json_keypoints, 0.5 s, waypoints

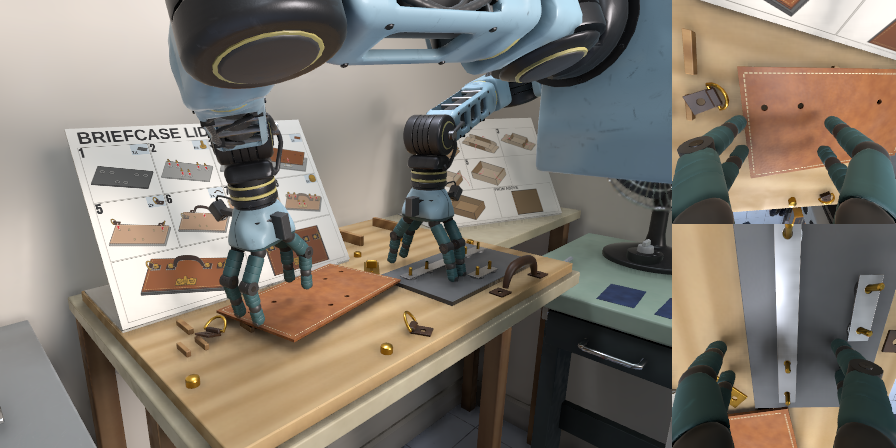R 330 33 42, -1 -1 -100, -100 0 1, 109, tips 19 -68 131, 19 58 134, -19 66 131, -19 -64 131. L 361 335 63, 3 -17 -98, 18 -97 18, 81, tips 19 50 132, 19 -47 133, -19 -49 133, -19 47 132. Base. Camera -135 660 314, 72 -64 -26, -67 -75 -1
{"right": {"points": [331.8, 33.8, 161.6, 395.1, 33.1, 40.8, 265.7, 32.5, 42.3], "thumb": [18.6, -67.6, 130.7], "index": [18.6, 58.1, 134.1], "middle": [-18.6, 66.4, 131.2], "ring": [-18.6, -64.3, 131.3]}, "left": {"points": [357.4, 356.1, 181.3, 369.8, 286.2, 72.0, 351.7, 384.4, 54.2], "thumb": [18.6, 50.3, 132.3], "index": [18.6, -47.3, 132.5], "middle": [-18.6, -48.7, 132.8], "ring": [-18.6, 46.9, 132.4]}, "base": [0.0, 0.0, 0.000]}

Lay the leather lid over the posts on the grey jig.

{"right": {"points": [346.9, 71.6, 190.7, 404.0, 107.3, 71.6, 288.4, 44.6, 70.0], "thumb": [18.6, -66.7, 131.2], "index": [18.6, 66.6, 130.4], "middle": [-18.6, 65.8, 131.2], "ring": [-18.6, -66.9, 131.0]}, "left": {"points": [355.7, 356.3, 182.6, 369.4, 280.6, 74.5, 349.2, 390.3, 54.5], "thumb": [18.6, 55.0, 130.6], "index": [18.6, -54.9, 130.8], "middle": [-18.6, -55.2, 131.2], "ring": [-18.6, 55.2, 130.7]}, "base": [-0.1, 0.0, 0.000]}
